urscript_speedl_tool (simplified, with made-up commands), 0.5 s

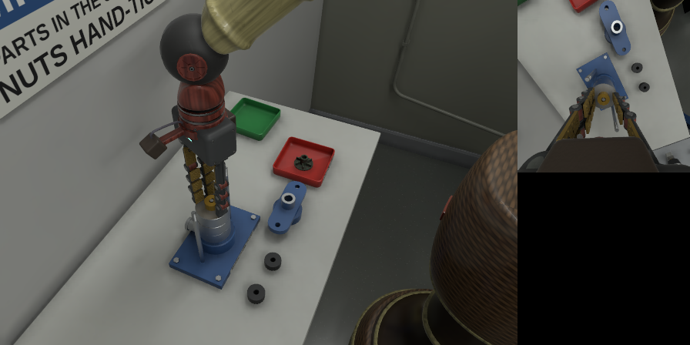R -78 531 436, -1 100 -1, 65 0 -76, 37. Camera 670, 0 73 68, 100 0 0

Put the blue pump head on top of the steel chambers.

speedl(in_tool([-0.001, 0.001, -0.023, 0.00, 0.00, 0.00]), a=5)
rq_move(176)
